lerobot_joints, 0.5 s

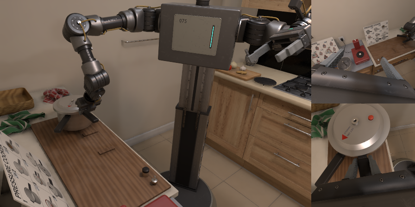R joints 90 34 -144 103 -75 -8 97, 367 -476 992, -27 -53 -80, -90 45 0, 32. L joints 81 68 -42 125 -66 7 -93, 520 281 1421, 59 -62 -51, -80 -52 -30, 110. Torso joints 944. Base. Camera 1240 214 1584, -84 -30 -45, -35 93 5
{"right_j1.pos": 90.4, "right_j2.pos": 33.9, "right_j3.pos": -143.5, "right_j4.pos": 103.5, "right_j5.pos": -74.5, "right_j6.pos": -7.8, "right_j7.pos": 96.6, "right_grip.pos": 29, "left_j1.pos": 80.8, "left_j2.pos": 68.2, "left_j3.pos": -41.7, "left_j4.pos": 125.2, "left_j5.pos": -66.3, "left_j6.pos": 6.9, "left_j7.pos": -92.9, "left_grip.pos": 100, "t1.pos": 944.0, "forward.pos": 0.0, "left.pos": 0.0, "turn_left.pos": 0.0}

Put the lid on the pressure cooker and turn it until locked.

{"right_j1.pos": 90.8, "right_j2.pos": 37.6, "right_j3.pos": -140.8, "right_j4.pos": 90.5, "right_j5.pos": -73.2, "right_j6.pos": 3.1, "right_j7.pos": 93.6, "right_grip.pos": 26, "left_j1.pos": 80.9, "left_j2.pos": 68.3, "left_j3.pos": -41.6, "left_j4.pos": 125.3, "left_j5.pos": -66.3, "left_j6.pos": 6.9, "left_j7.pos": -92.9, "left_grip.pos": 100, "t1.pos": 944.2, "forward.pos": 0.0, "left.pos": 0.0, "turn_left.pos": 0.0}
